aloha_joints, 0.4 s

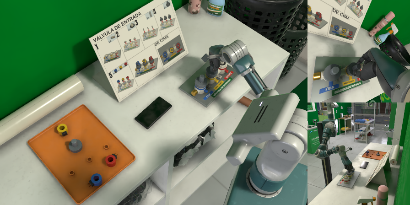R joints -20 39 52 106 29 -81 23, 321 -621 1007, 3 -2 -100, 61 -79 3, 10, tips 16 29 124, 16 62 126, 7 45 69, -10 41 62, -22 41 57. Torso joints 811. Base. Camera 147 392 2127, 23 -54 -81, -91 -41 1
[-0.342, 0.683, 0.901, 1.854, 0.514, -1.409, 0.399, 0.10, 0.016, 0.029, 0.124, 0.016, 0.062, 0.126, 0.007, 0.045, 0.069, -0.010, 0.041, 0.062, -0.022, 0.041, 0.057, 0.811, 0.000, 0.000, 0.000]

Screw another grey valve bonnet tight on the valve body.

[-0.341, 0.683, 0.899, 1.852, 0.514, -1.408, 0.399, 0.06, 0.002, 0.032, 0.124, 0.029, 0.059, 0.126, 0.007, 0.045, 0.069, -0.010, 0.041, 0.062, -0.021, 0.041, 0.056, 0.811, 0.000, 0.000, 0.000]
